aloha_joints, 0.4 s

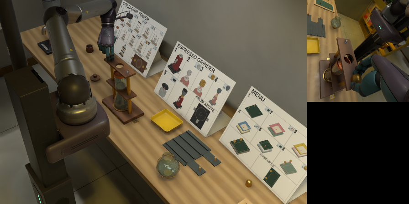R joints -72 72 -60 58 41 108 153, 416 356 288, 1 0 -100, -65 -76 0, 18, tips 15 27 125, 24 60 125, 6 61 125, -10 43 56, -22 42 51. Torso joints 824. Base. Camera -359 -1049 1377, 44 61 -65, 81 -59 0
[-1.263, 1.264, -1.042, 1.020, 0.724, 1.886, 2.666, 0.19, 0.015, 0.027, 0.125, 0.024, 0.060, 0.125, 0.006, 0.061, 0.125, -0.010, 0.043, 0.056, -0.022, 0.042, 0.051, 0.824, 0.000, 0.000, 0.000]

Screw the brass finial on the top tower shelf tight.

[-1.263, 1.265, -1.041, 1.015, 0.719, 1.888, 2.655, 0.20, 0.016, 0.025, 0.125, 0.024, 0.061, 0.125, 0.006, 0.063, 0.125, -0.010, 0.042, 0.056, -0.021, 0.041, 0.051, 0.824, 0.000, 0.000, 0.000]
